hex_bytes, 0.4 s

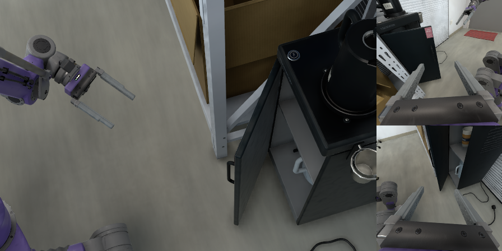R 69 1098 125, -3 58 82, 98 19 -9, 80. L -256 1041 568, 78 39 -48, -54 3 -84, 80. Camera 1660, -7 89 44, 100 8 0

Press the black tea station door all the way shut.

8008008008008008000008267BF8B98287C57D0800
